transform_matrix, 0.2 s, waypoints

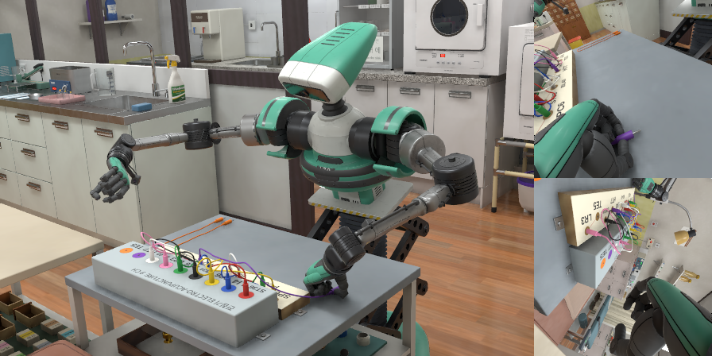R 704 -351 174, 90 0 -43, 0 100 -1, 12, tips 17 27 107, 18 66 107, 6 43 74, -10 40 66, -22 39 59. L 501 264 -6, -33 2 -94, 8 100 0, 0, tips 18 -36 104, 19 -57 106, 7 -44 72, -10 -40 64, -21 -39 58. Base. Camera 1573 1043 676, -71 -64 -28, -66 75 -5
right matrix: -0.428 -0.001 0.904 0.704 -0.007 1.000 -0.002 -0.351 -0.904 -0.007 -0.428 0.174; gripper: 0.012; thumb: 0.017 0.027 0.107; index: 0.018 0.066 0.107; middle: 0.006 0.043 0.074; ring: -0.010 0.040 0.066; little: -0.022 0.039 0.059
left matrix: -0.940 0.077 -0.332 0.501 0.073 0.997 0.024 0.264 0.332 -0.002 -0.943 -0.006; gripper: 0.000; thumb: 0.018 -0.036 0.104; index: 0.019 -0.057 0.106; middle: 0.007 -0.044 0.072; ring: -0.010 -0.040 0.064; little: -0.021 -0.039 0.058
base: 0.000 0.000 0.000

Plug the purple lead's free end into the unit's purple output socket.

right matrix: -0.428 -0.001 0.904 0.704 -0.007 1.000 -0.002 -0.350 -0.904 -0.007 -0.428 0.175; thumb: 0.017 0.028 0.107; index: 0.018 0.067 0.108; ring: -0.010 0.040 0.065; little: -0.021 0.039 0.059
left matrix: -0.939 0.076 -0.334 0.500 0.072 0.997 0.025 0.265 0.335 -0.001 -0.942 -0.008; thumb: 0.019 -0.048 0.099; index: 0.021 -0.045 0.101; middle: 0.007 -0.044 0.069; ring: -0.010 -0.040 0.061; little: -0.020 -0.039 0.055
